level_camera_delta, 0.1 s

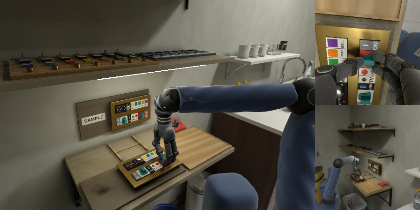R 40 532 690, 3 100 -4, 62 -5 -79, 17, tips 0 -18 175, 15 21 177, -15 21 177. Base. Camera 602, 1 38 93, 100 -2 0

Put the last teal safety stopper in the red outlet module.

R499491501502500499527t500478502i500519501m500519501 B500500500
